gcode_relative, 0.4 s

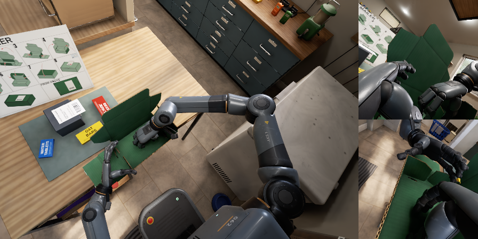R 501 -56 843, -7 -11 -99, 16 98 -12, 47, tips 16 19 123, 26 75 124, 6 89 128, -15 75 121. L 481 61 885, 7 -99 -10, -94 -4 -34, 96, tips 15 29 112, 31 -124 111, 6 -124 113, -19 -121 112. Base. Camera 310 90 1645, 23 -38 -89, -57 -80 20

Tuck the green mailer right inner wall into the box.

T1 G91 G1 X6.1 Y-32.3 Z94.2 A2.2 B-1.2 C1.0 S56.3
T1 M100 (thumb) 0.0 -7.9 0.0
T1 M100 (index) 1.0 7.9 0.0
T1 M100 (middle) 0.0 -7.2 -3.7
T1 M100 (ring) -0.7 7.9 0.0
T2 G91 G1 X0.7 Y-0.8 Z0.2
T2 M100 (thumb) 0.2 -0.3 1.4
T2 M100 (middle) 0.0 1.6 0.6
